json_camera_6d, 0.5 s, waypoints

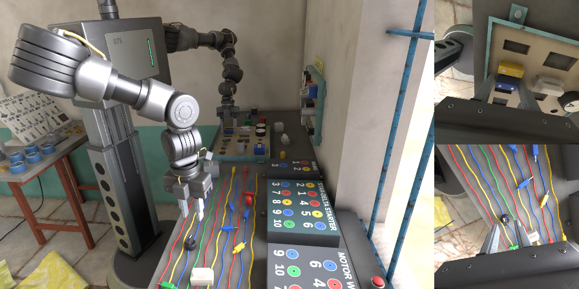R -65 180 681, 8 90 43, 93 9 -36, 32. L 60 -74 1342, 4 97 24, 98 0 -19, 51. Base. Camera 555, -8 -90 -43
{"right": {"position": [-0.065, 0.180, 0.681], "rotation": [0.365, -0.427, 0.827, 0.928, 0.091, -0.362], "gripper": 0.032}, "left": {"position": [0.060, -0.074, 1.342], "rotation": [0.181, -0.244, 0.953, 0.983, 0.002, -0.186], "gripper": 0.051}, "base": [0.000, 0.000, 0.000]}

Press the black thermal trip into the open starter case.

{"right": {"position": [-0.076, 0.216, 0.685], "rotation": [0.352, -0.431, 0.831, 0.933, 0.089, -0.348], "gripper": 0.032}, "left": {"position": [0.067, -0.114, 1.356], "rotation": [0.181, -0.245, 0.953, 0.982, -0.001, -0.187], "gripper": 0.051}, "base": [0.000, 0.000, 0.000]}
